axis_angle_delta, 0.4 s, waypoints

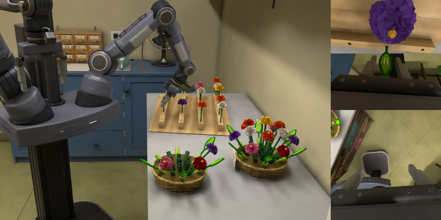R 389 -216 1204, 0 0 -100, 0 -100 0, 110. L 137 502 889, -37 -33 -87, 67 -74 0, 45. Base. Camera 1312 -613 1512, -67 64 -38, 69 73 2

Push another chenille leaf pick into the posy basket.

right position: 0.0 0.0 0.0
left position: 0.0 0.0 0.0; rotation: -0.53 0.85 -0.02 0.2; gripper: 0.5
base: 0.0 0.0 0.0
